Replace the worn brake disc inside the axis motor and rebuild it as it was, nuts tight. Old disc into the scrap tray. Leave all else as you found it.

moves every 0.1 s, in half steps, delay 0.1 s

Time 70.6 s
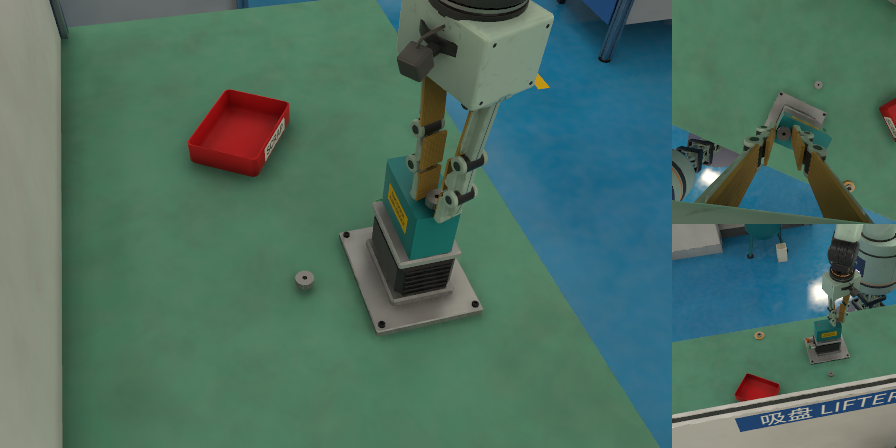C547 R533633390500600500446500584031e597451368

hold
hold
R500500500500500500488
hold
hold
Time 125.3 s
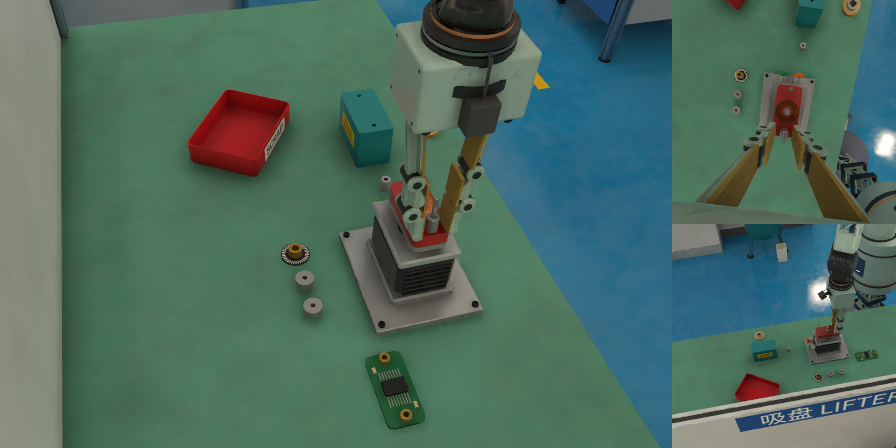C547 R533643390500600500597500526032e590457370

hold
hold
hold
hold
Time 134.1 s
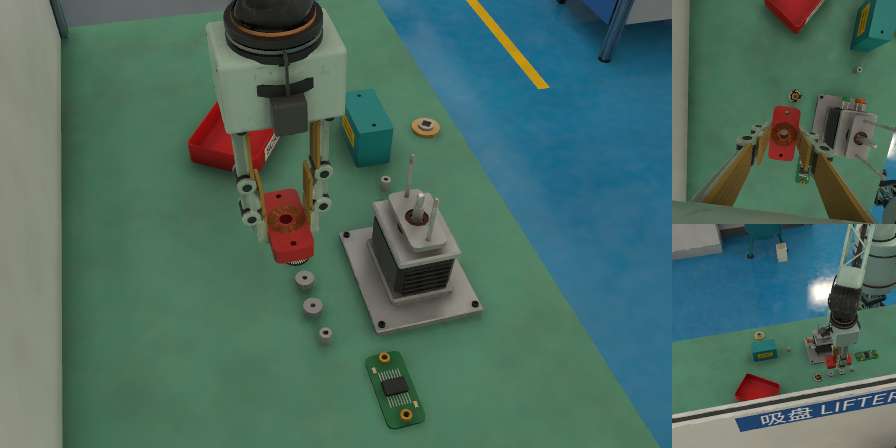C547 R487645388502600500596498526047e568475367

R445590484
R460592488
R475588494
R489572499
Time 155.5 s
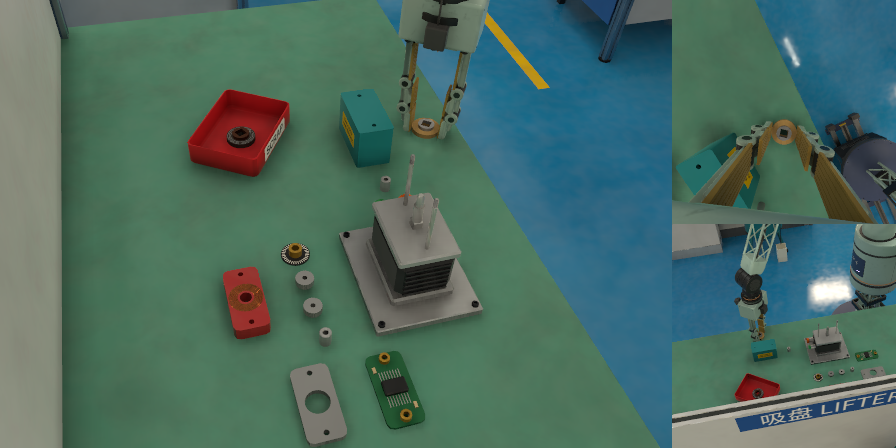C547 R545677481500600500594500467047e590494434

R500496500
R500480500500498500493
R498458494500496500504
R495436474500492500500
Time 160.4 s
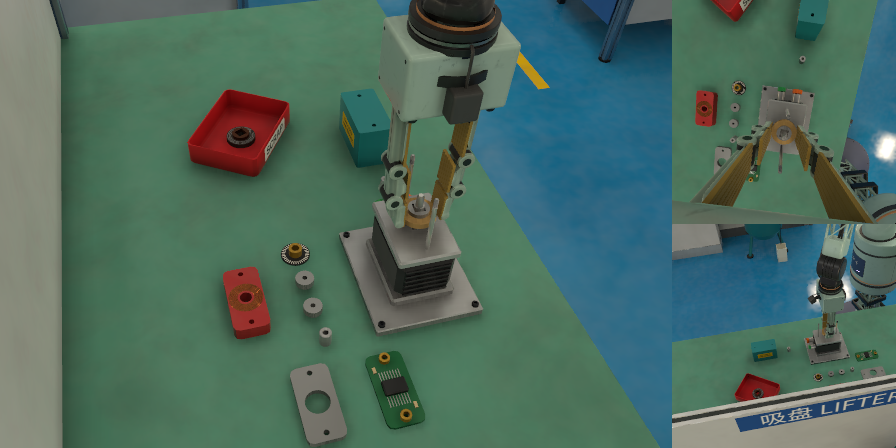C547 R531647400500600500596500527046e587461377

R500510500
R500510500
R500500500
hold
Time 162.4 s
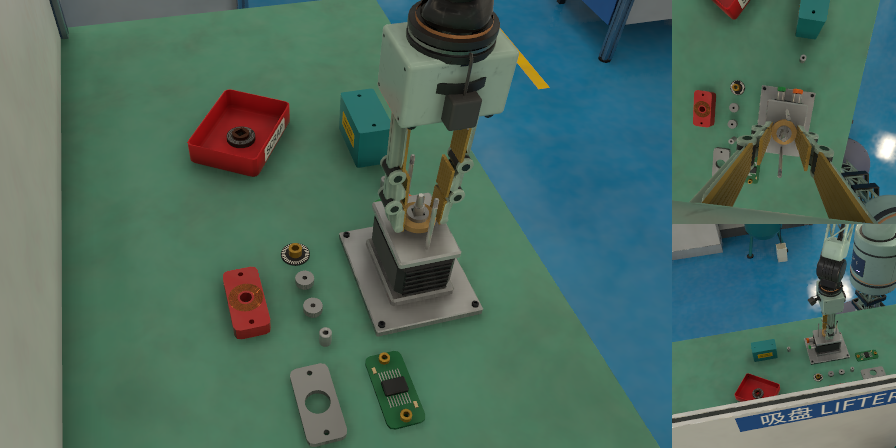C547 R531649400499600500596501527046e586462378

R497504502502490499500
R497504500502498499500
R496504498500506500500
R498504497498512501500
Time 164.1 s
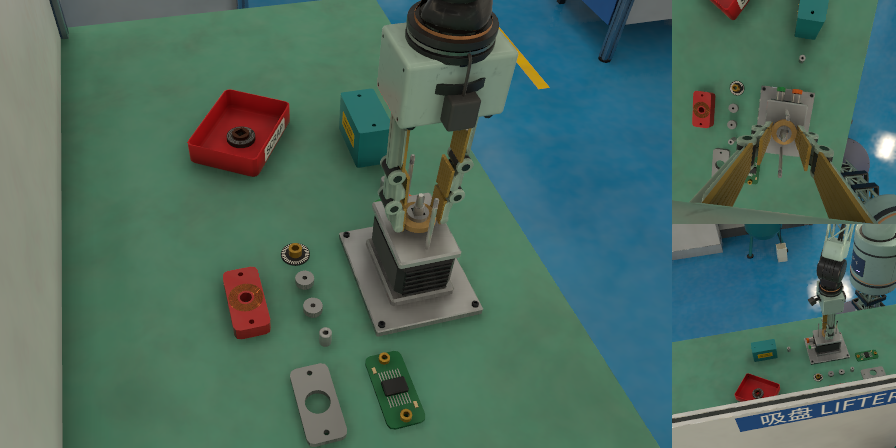C547 R531649400500600500596500526046e585462377

R499514498
R499518498
R500500500
hold
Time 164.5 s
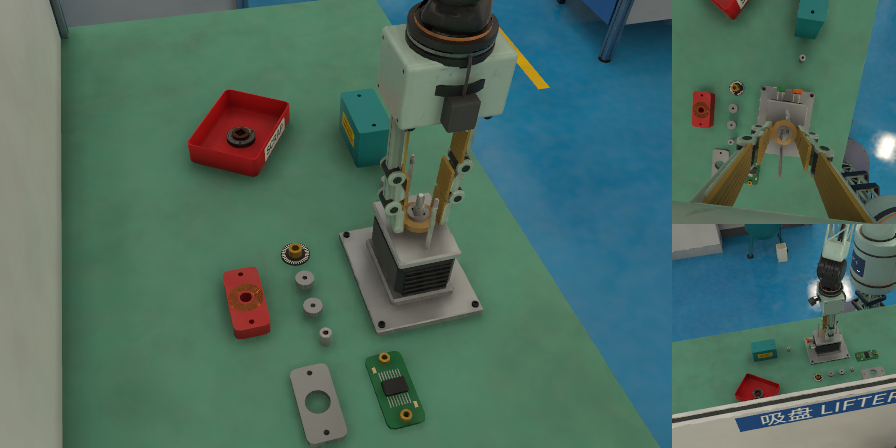C547 R531650400500600501596500526047e585463377

hold
hold
hold
hold
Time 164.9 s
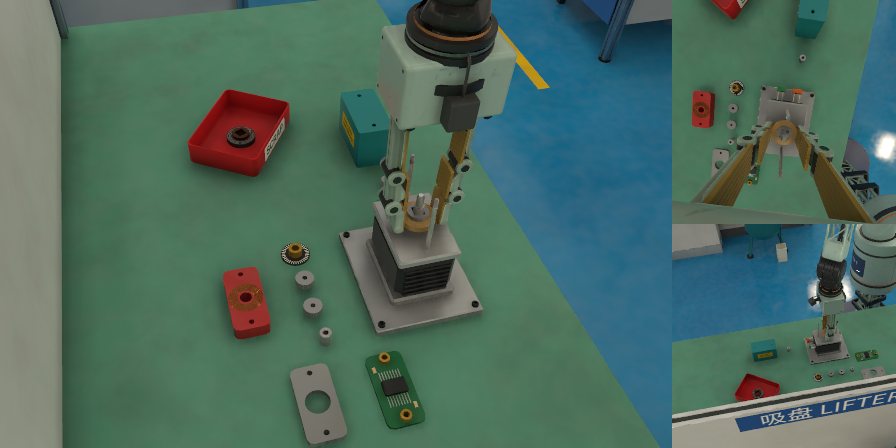C547 R531649400500600500596500527046e585462377

R500500503
R498500504500498500500
R497500502500492500500
R496500501500488500500
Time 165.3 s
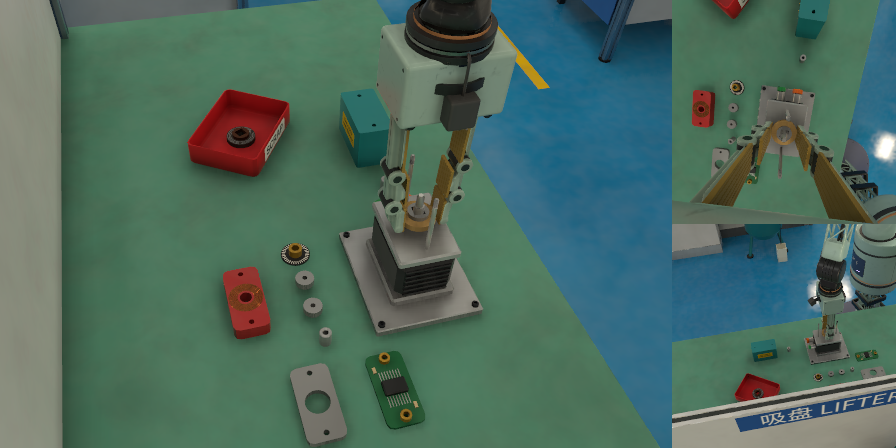C547 R531649400500600500596500528046e585463378

hold
R496500498
R498500497501506502500
R500500497501512502500
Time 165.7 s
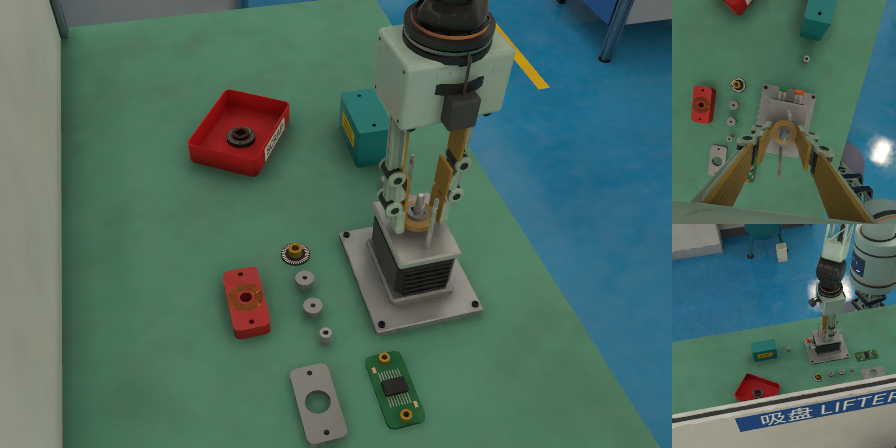C547 R530649400501600500595499532046e585463377

R502498499498516501500
R503498500498514501500
R502500503500508500500
R501500504
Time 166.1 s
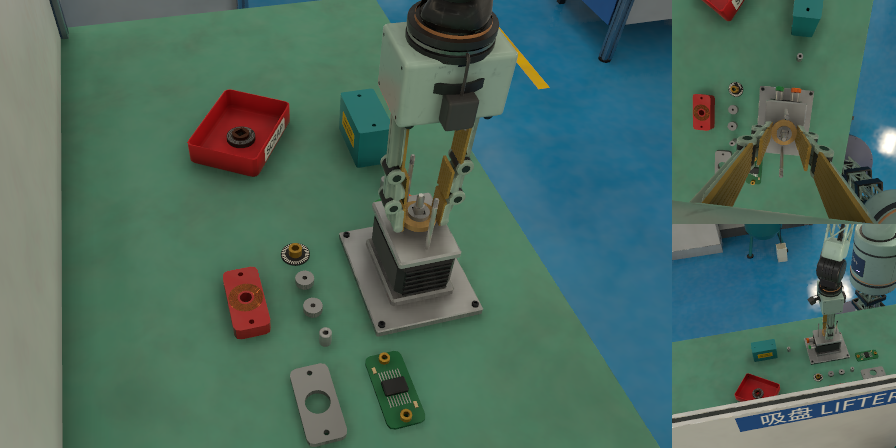C547 R531649400500600500598500522046e585462377

R499500506500494500500
R498500504500488500500
R498502501
R499502498
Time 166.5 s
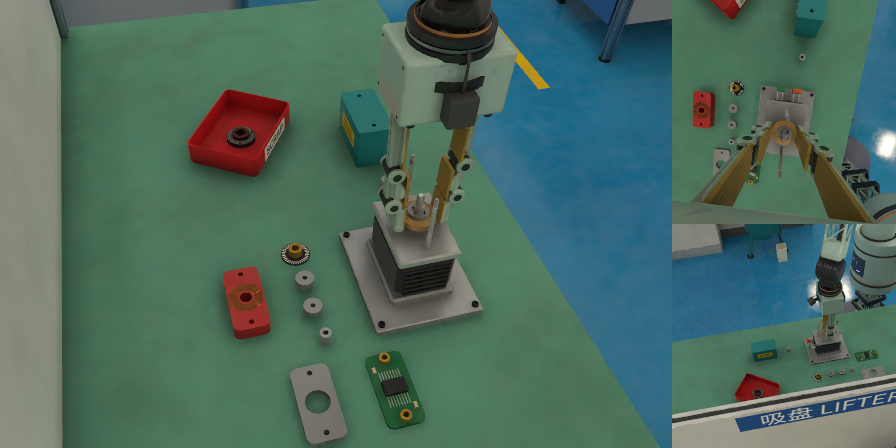C547 R531649400500600499596500526046e585462378

hold
hold
hold
R500502500
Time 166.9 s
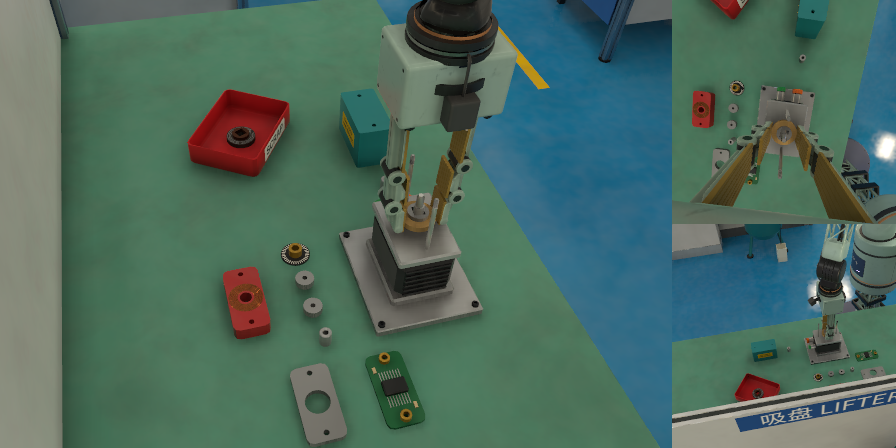C547 R531649400500600500596500526046e585462378

R500508500
R500512500
R500500500
hold
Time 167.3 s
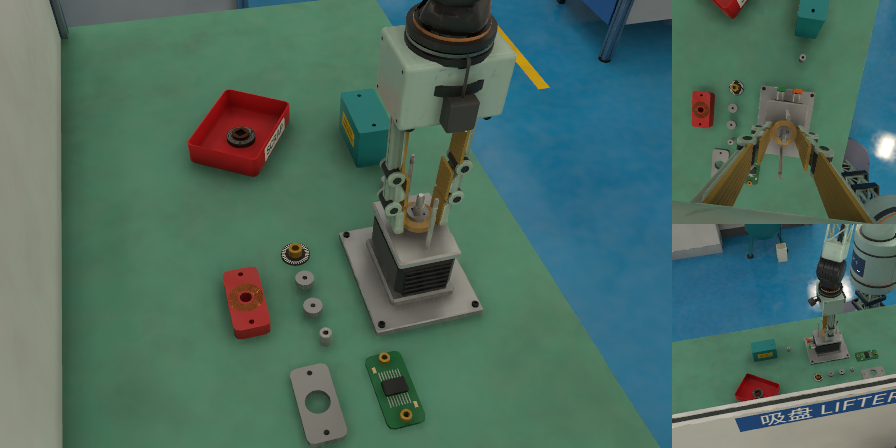C547 R531650400500600500596500526046e585463378

hold
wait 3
R498500501
R500502503500498500500
R498502501500492500500
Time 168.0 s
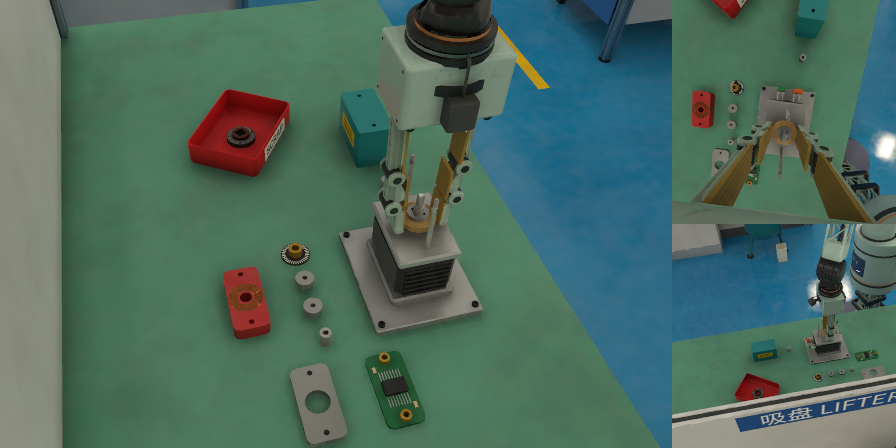C547 R531650400500600500596500527046e585463378

R498502501500488500500
R497502500
hold
R499502498501506502500
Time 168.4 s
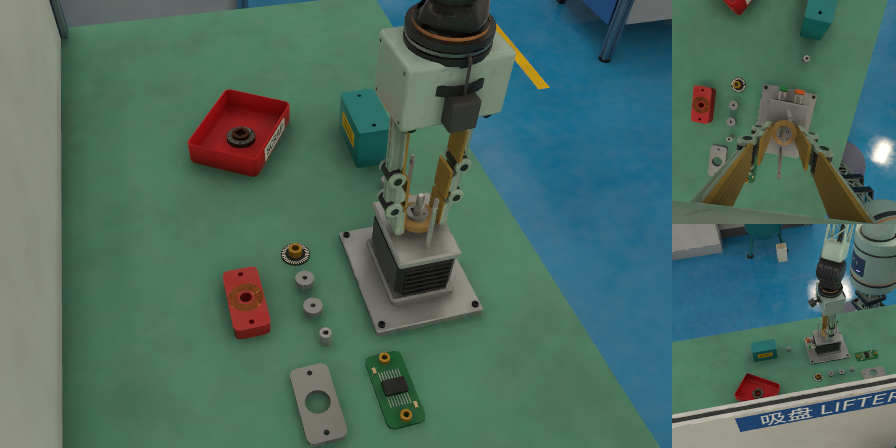C547 R530650400500600500595500532046e585463378

R500502497501512502500
R502502499498516501500
R501502502499514498500
R502502503500510500500
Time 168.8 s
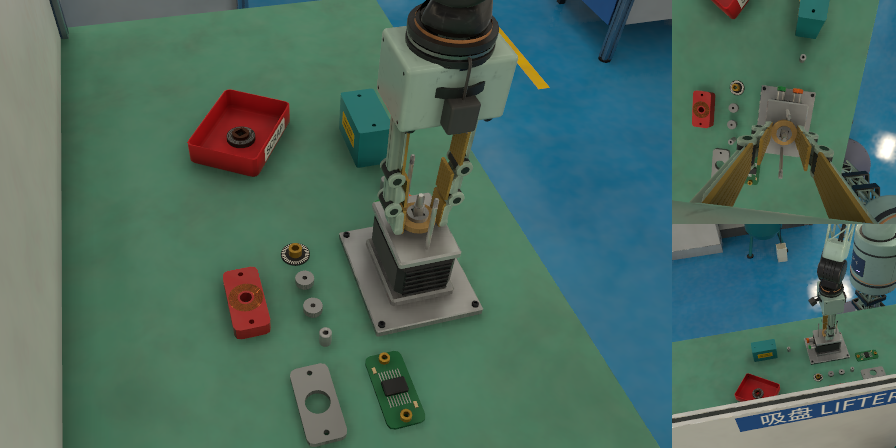C547 R530650399500600500597500525046e585463377

R501502502500502500500
R500502503500494500500
R497502502500488500500
R498502501
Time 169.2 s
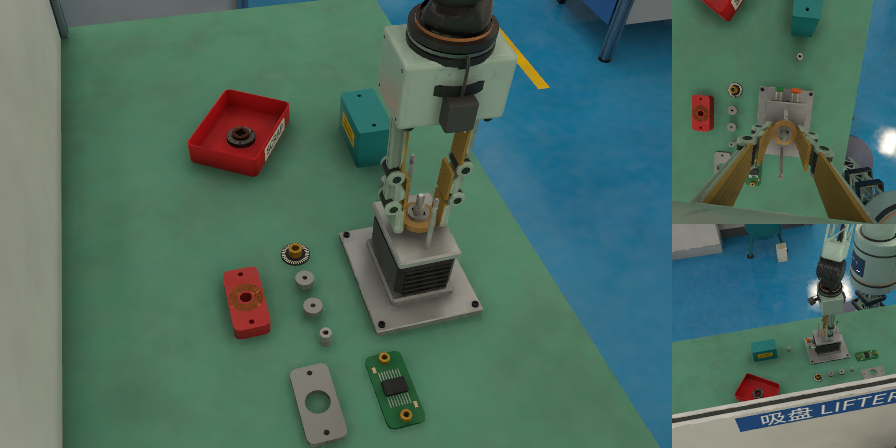C547 R531650400500600500597500523046e585463378

hold
R499504498
hold
hold
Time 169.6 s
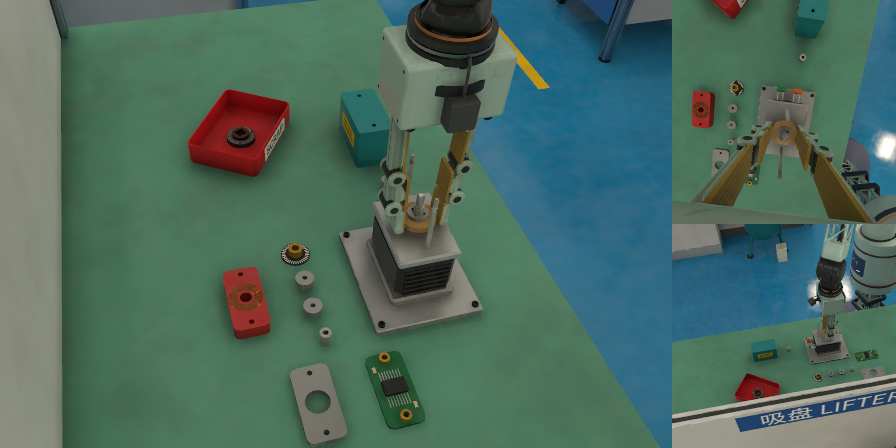C547 R531650400500600500596500526046e585463378

hold
R500508500
R500512500
R500516500
R498500501
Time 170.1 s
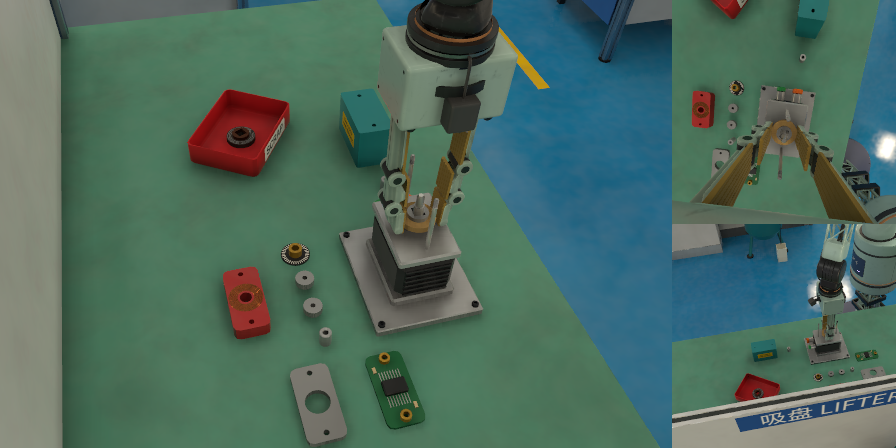C547 R531650400500600500596500526046e585463378

R498494501
hold
hold
hold
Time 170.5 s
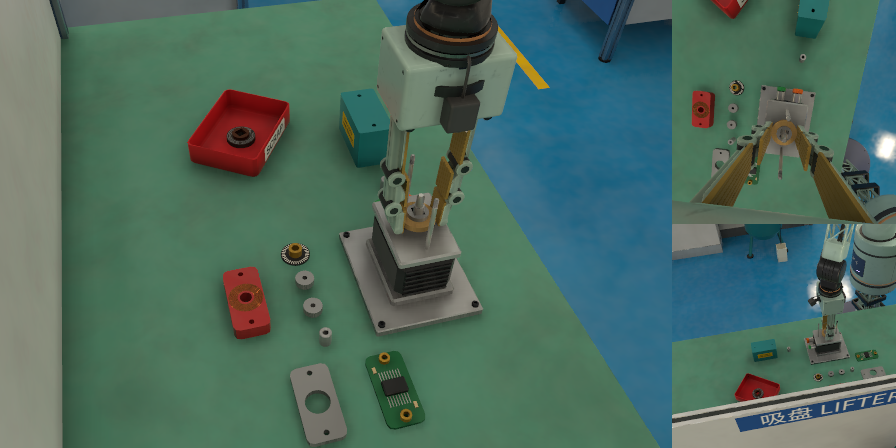C547 R530650400500600500596500526046e585463378

hold
R498500504
R496498505500498500500
R495498504500492500500
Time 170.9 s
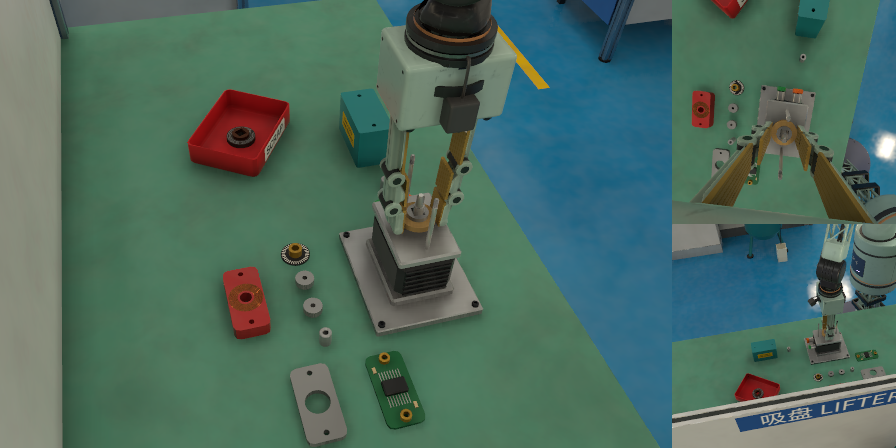C547 R530650400500600500596500526046e585463378

R494500499501488502500
R498500497
R499500496501498502500
R500500497499506498500
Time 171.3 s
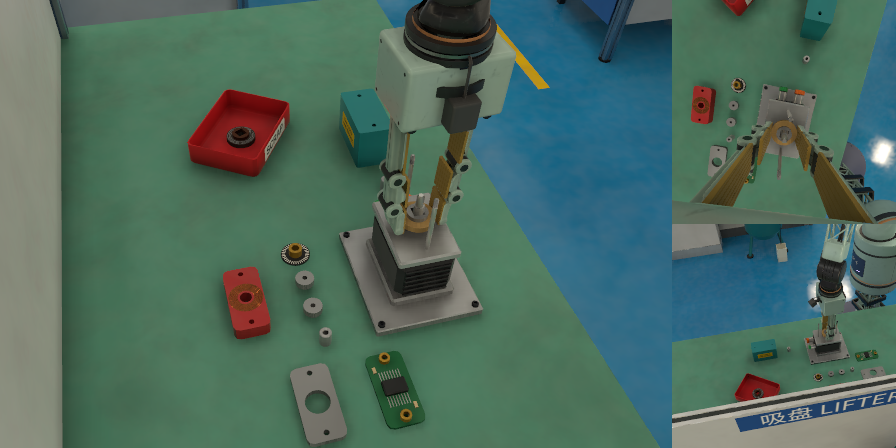C547 R530650400500600501595500532046e585463377

R502500499499512498500
R504500502498514501500
R505500504500514503500
R502498506501510502500
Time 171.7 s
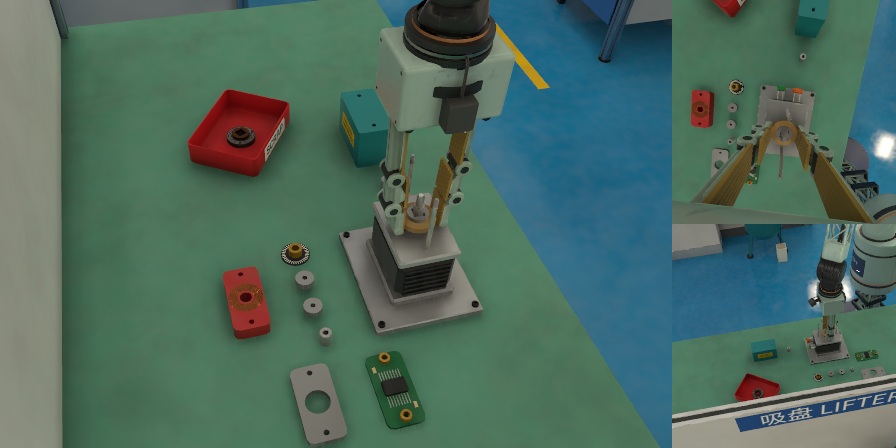C547 R531650400500600500597500525046e585463378

R499498506
R498500504500494497500
R495500504500488500500
R496500501501490502500
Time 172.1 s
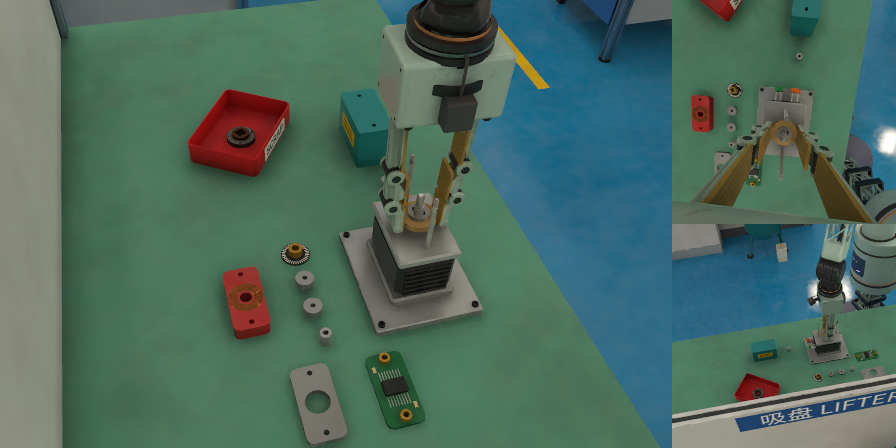C547 R531650400500600500597500523046e585463378

R499502498
hold
hold
hold
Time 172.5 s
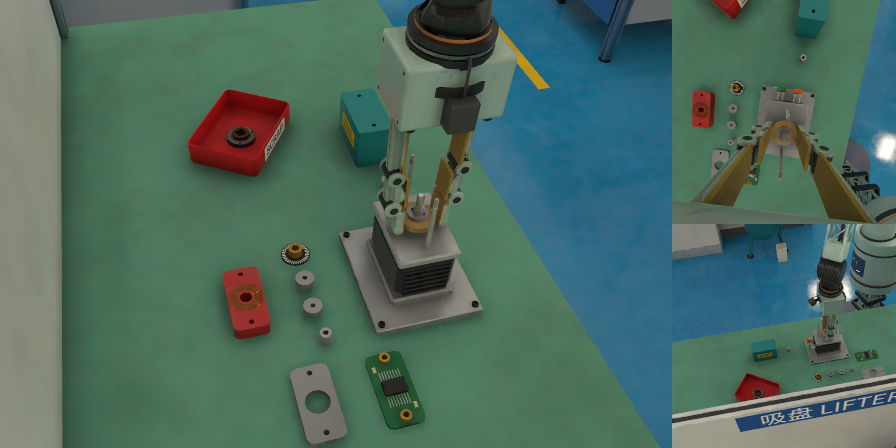C547 R531650400500600500596500527046e585463378

R500502500
R500506500
R500510500
R500500500
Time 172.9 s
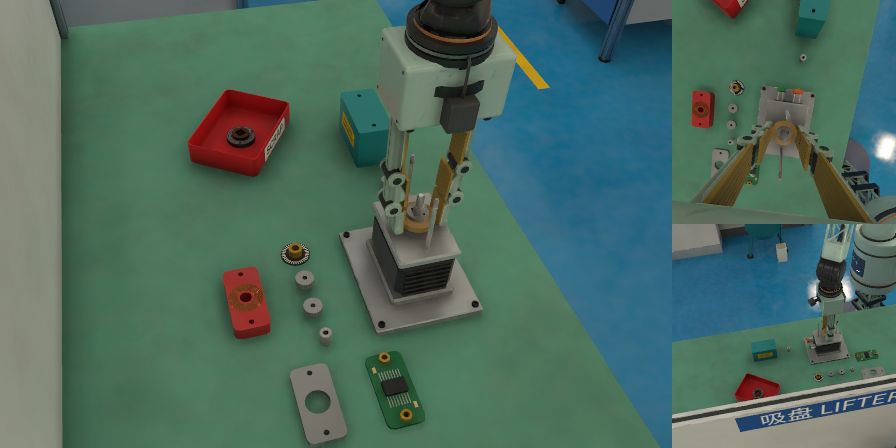C547 R530650400500600500596500527046e585463378

hold
hold
hold
hold
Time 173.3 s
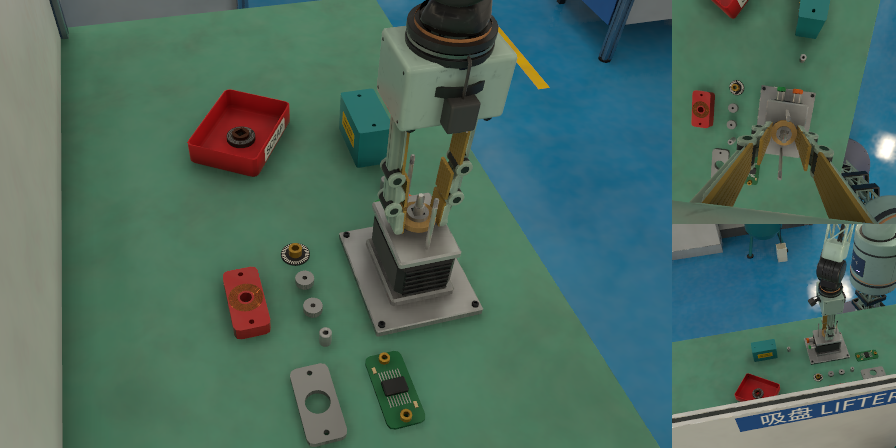C547 R531650400500600500596500527046e585463378

hold
R501500502
R502500503
R500500503500494500500
R497498502500488500500
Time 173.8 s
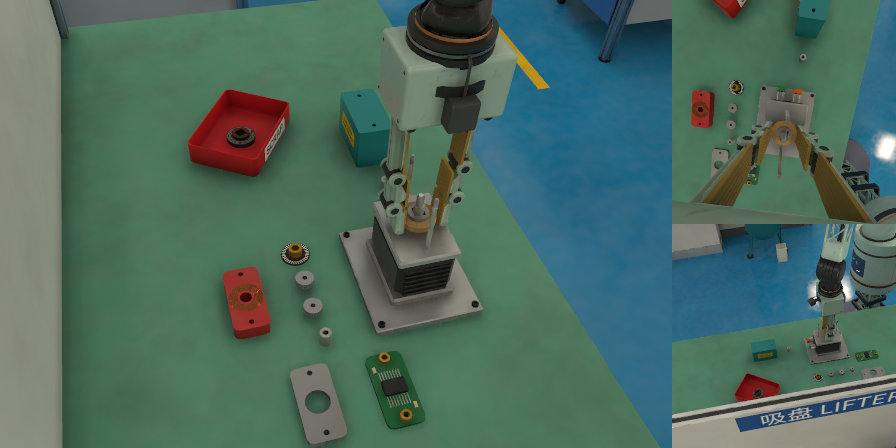C547 R531650400500600500596500527046e585463378

R496498501500490500500
R496500501
R497500500501506502500
R499500498501514502500
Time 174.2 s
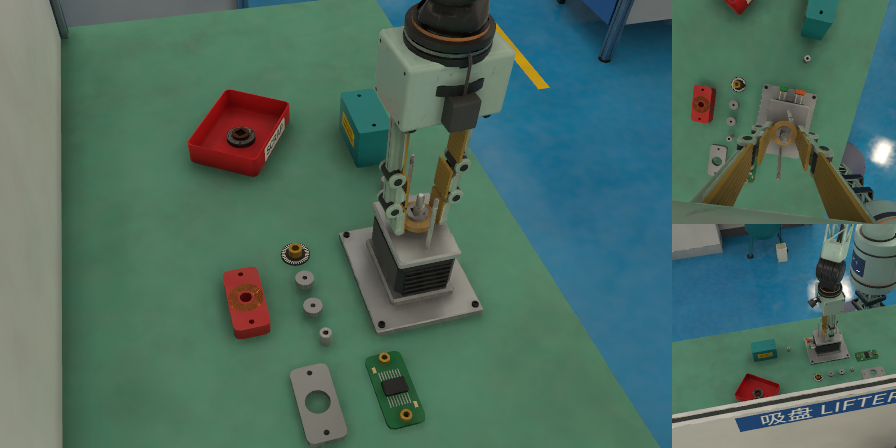C547 R530650400500600500595500532046e585463378

R500500497500516500500
R500500497500514500500
R503500500500510500500
R504500502500502500500
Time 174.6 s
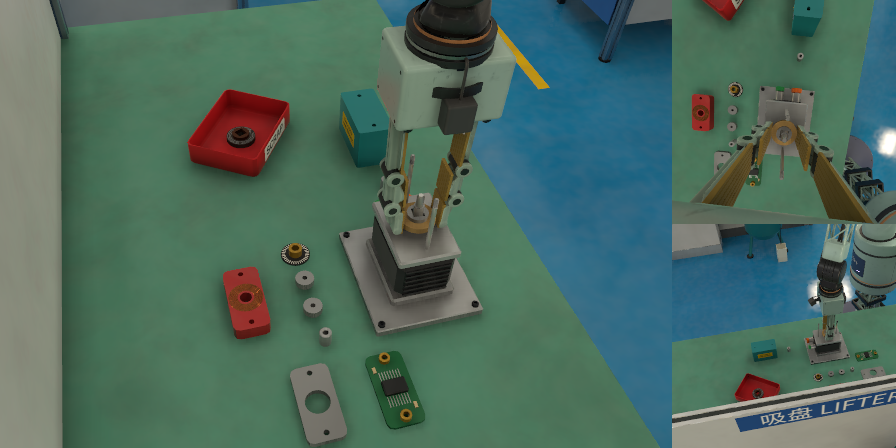C547 R530650399500600500598500522046e585463377

R502500503500494500500
R500500503500488500500
hold
R497502500500496500500
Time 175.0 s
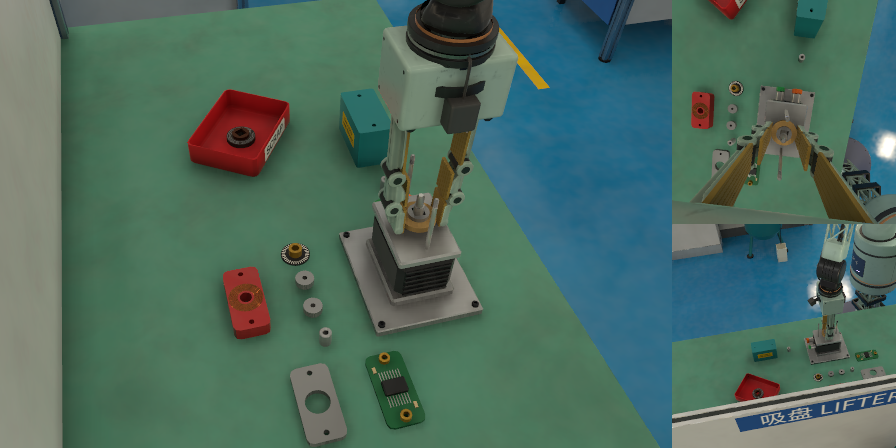C547 R531650400500600500596500526046e585463378

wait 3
R500502500
R500506500
R500508500
R500500500
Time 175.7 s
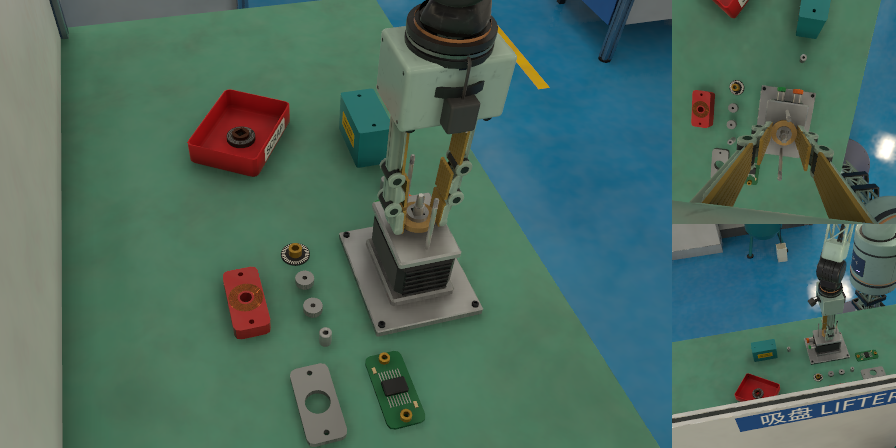C547 R530650400500600500596500527046e585463378

hold
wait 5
R500502500500498500500
R500502500500494500500
R500502500500492500500
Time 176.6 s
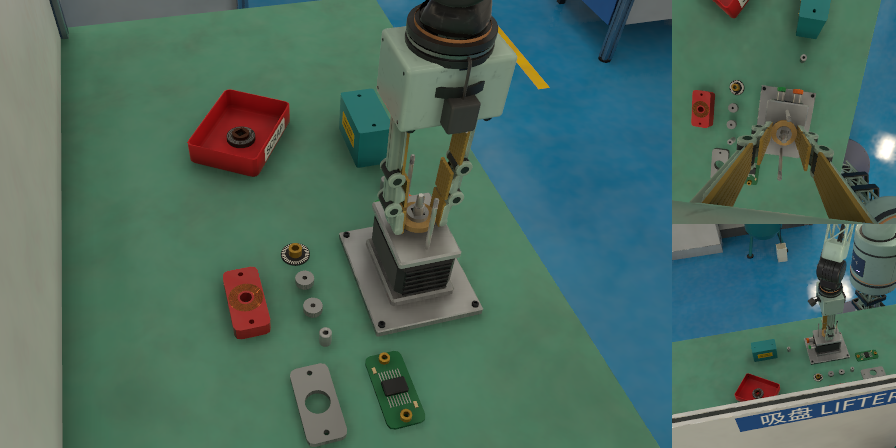C547 R531650400500600500596500528046e585463378

R500504500500492500500
R500504500500494500500
R500504500500496500500
hold
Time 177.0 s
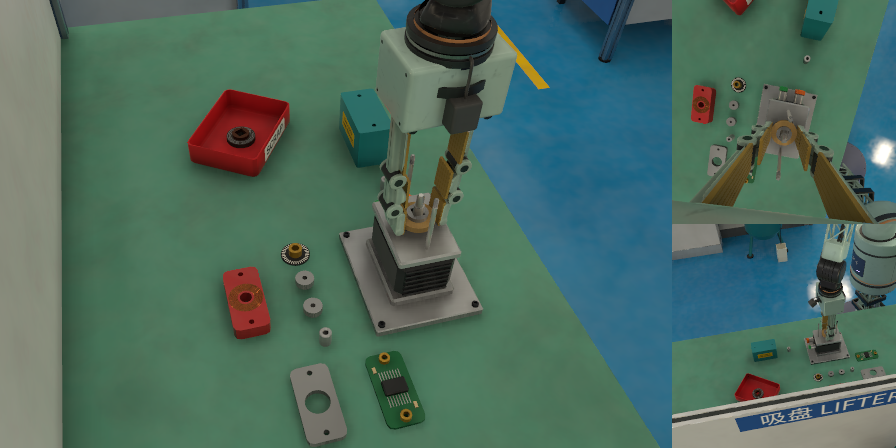C547 R530650400500600500594500533046e585463378

R500506500
hold
hold
R500504500500498500500
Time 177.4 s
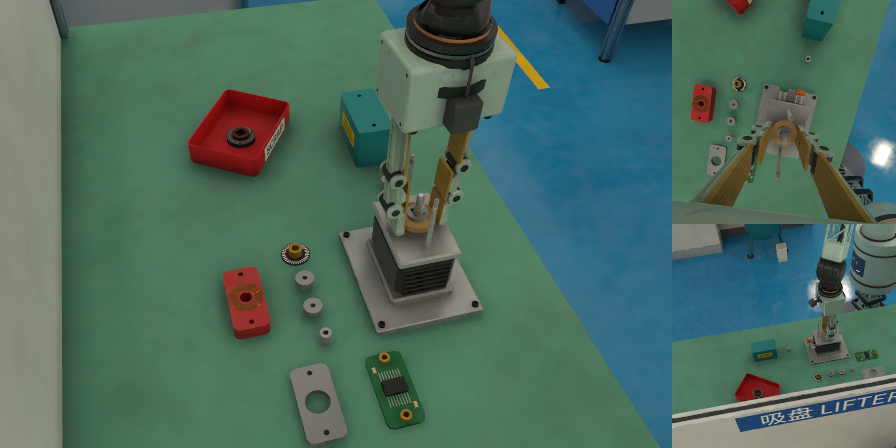C547 R530650400500600500594500534046e585463378

R500502500
R502502499500498500500
hold
hold
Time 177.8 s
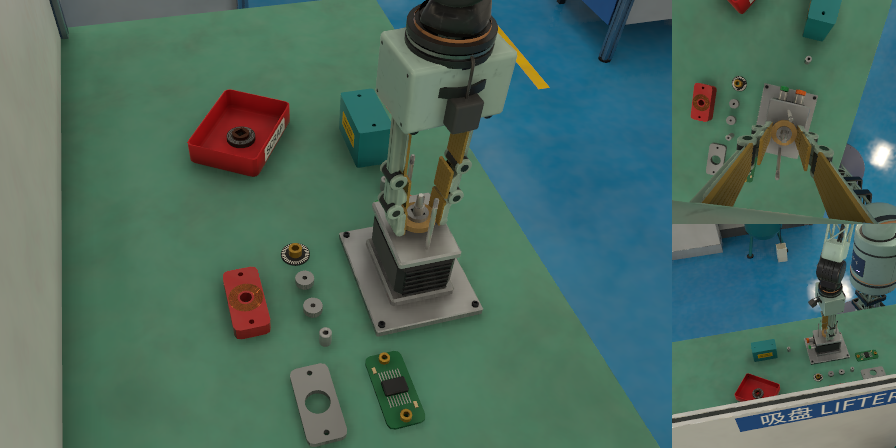C547 R531650400500600500594500535046e585463378

R500502500
R500502500
hold
R500502500
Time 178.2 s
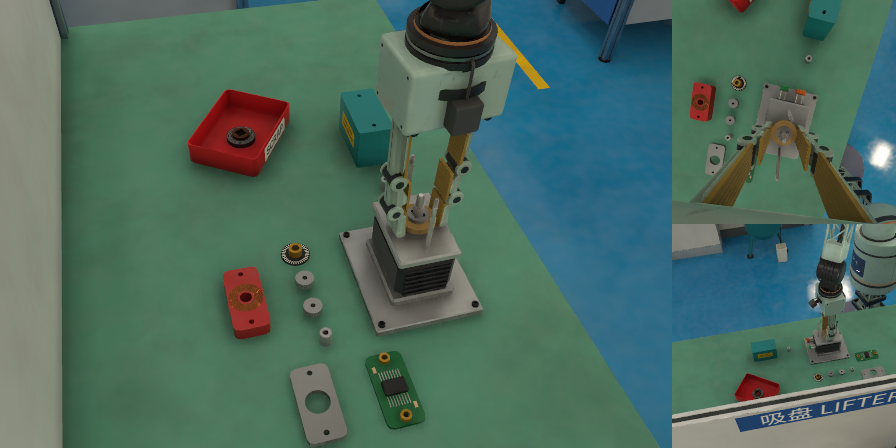C547 R531651400500600500594500535046e584463378

hold
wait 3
R500502500
R500504500
R500506500
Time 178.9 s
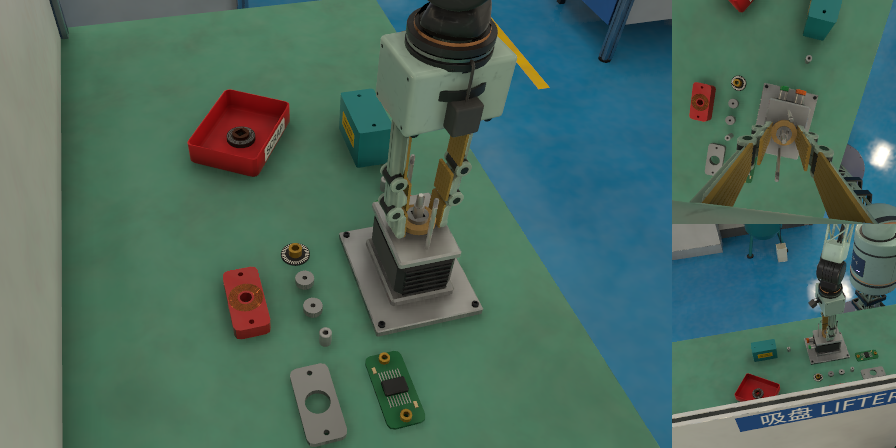C547 R531651400500600500594500535046e584464378

R500506500
hold
R500502500
hold
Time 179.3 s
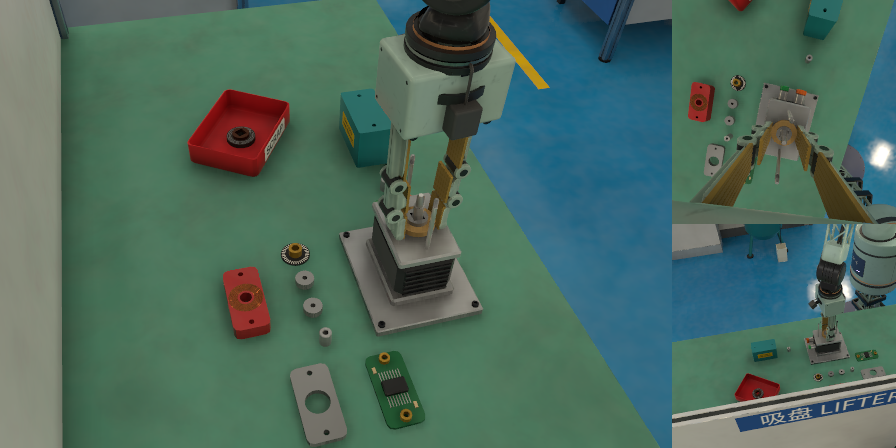C547 R531652400500600500594500535046e583464378

hold
R500502500500500500515
hold
hold
hold
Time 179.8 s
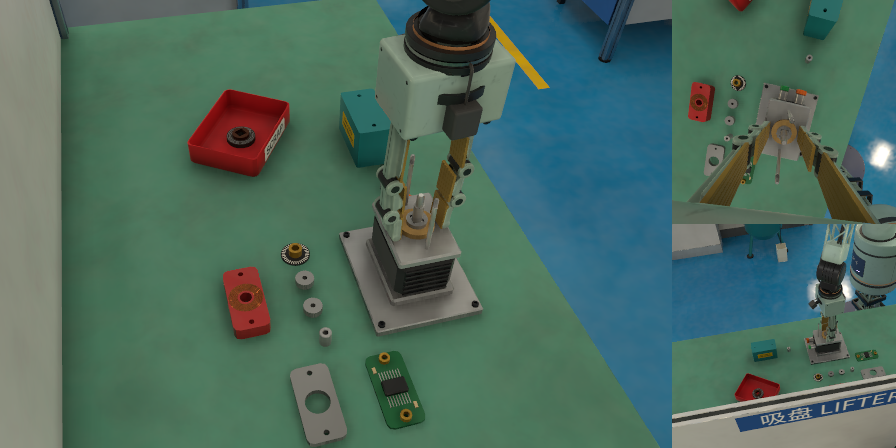C547 R531652400500600500594500535061e583464378

hold
hold
R500482500
R500458500
R500432500
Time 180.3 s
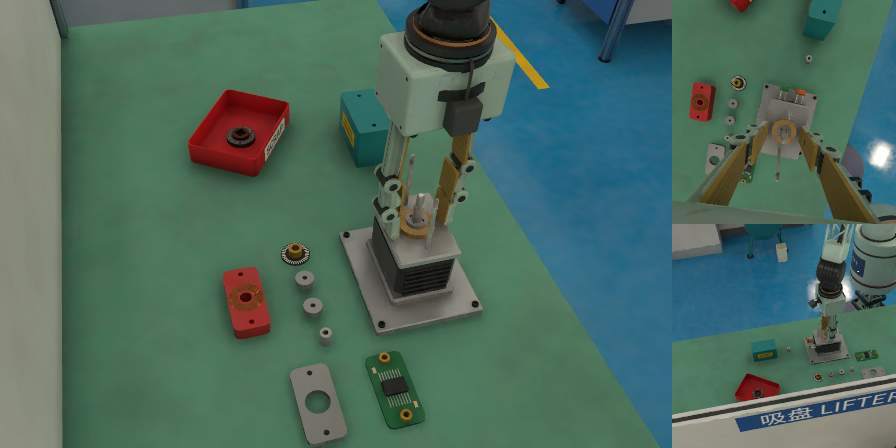C547 R531650400500600500594500535061e584463378

R500418500
R498410501
R498410497
R487426480499502498500
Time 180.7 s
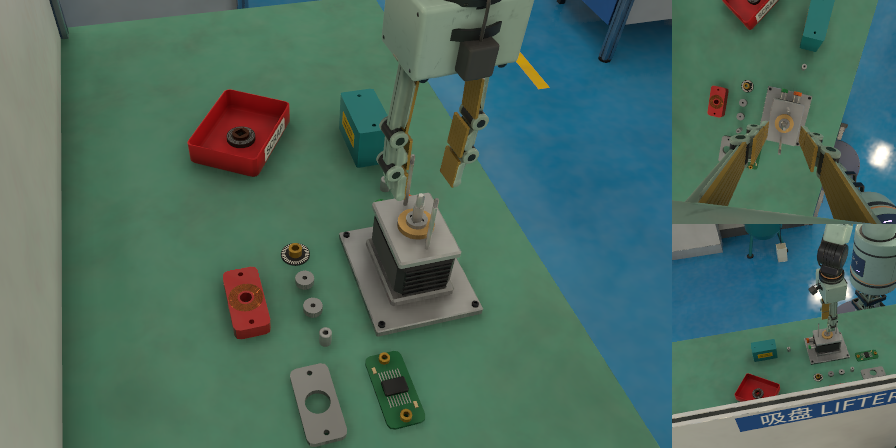C547 R530631400499600500594501535061e595454373

R474444457
R459474433500504497500
R448504416
R443530410499504498500
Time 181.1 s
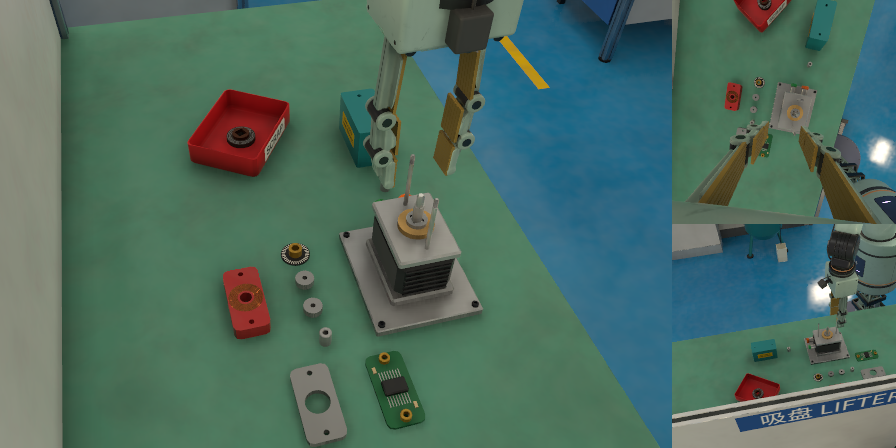C547 R524622389500600501595500533061e600449366

R446542410
R447552415498502501500
R449562418497502502500
R454572424497504502500
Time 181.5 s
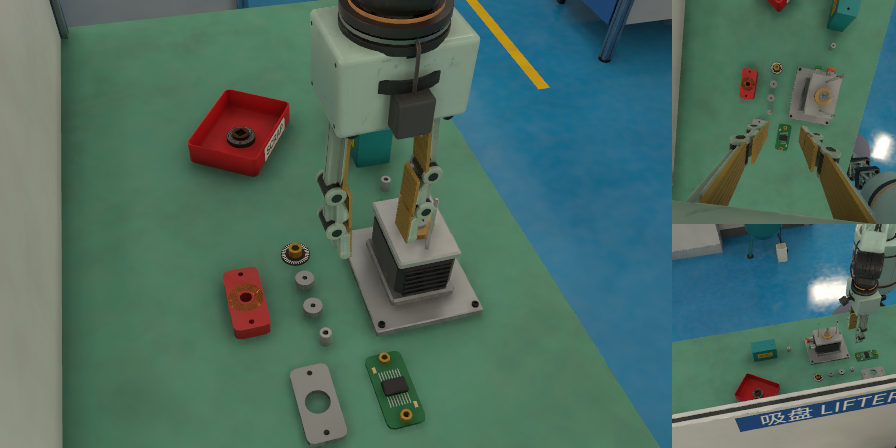C547 R512631370502600501595498531061e588455356

R456576430
R460584435498502504500
R466590443498504504500
R472596454
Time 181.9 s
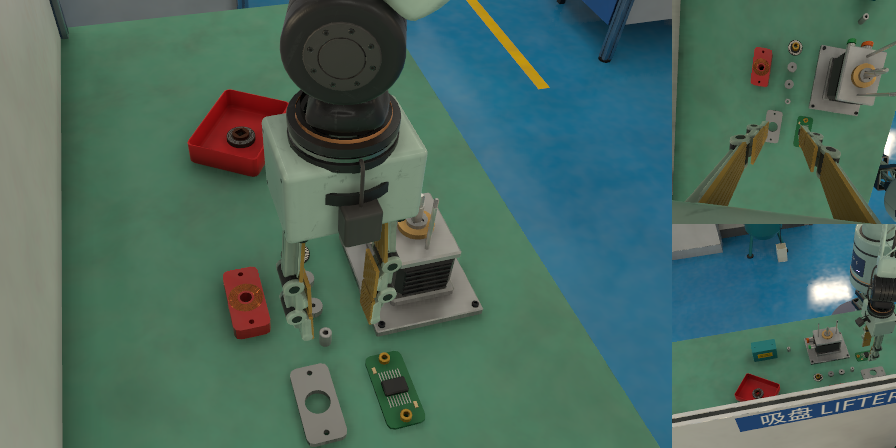C547 R503648356502600501596498528061e574467349

R479598466497504502500
R488580479
R495556491
R500528497
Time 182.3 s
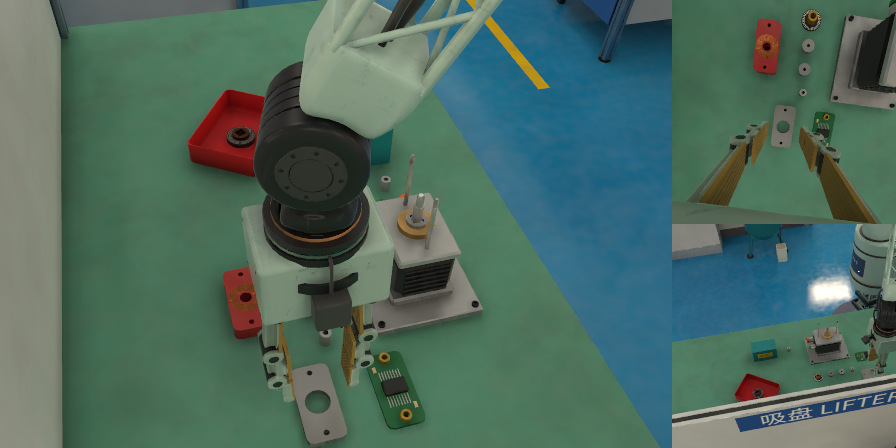C547 R499666349502600501597498526061e560480345

R500510500
hold
hold
R500512500
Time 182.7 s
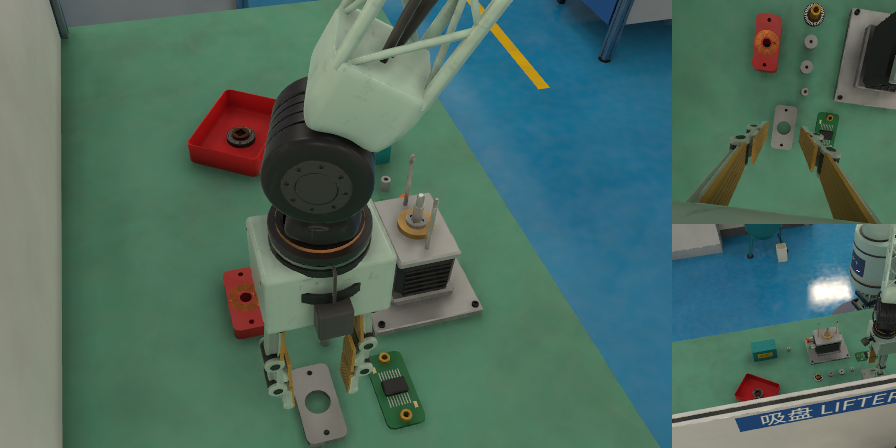C547 R499668349501600500597499526061e559482345

R502524499500500503500
R500534500
R502536499
R500530500
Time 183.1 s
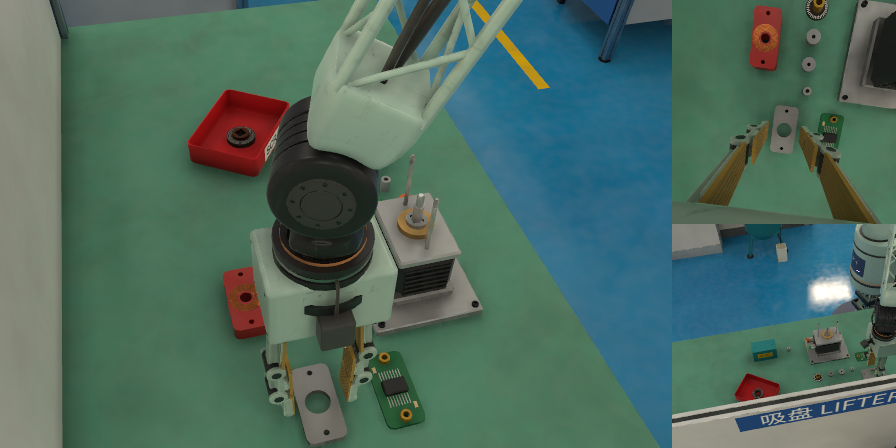C547 R500673349500600500597500526061e557485345

R500518500
R500506500
R500504500
hold
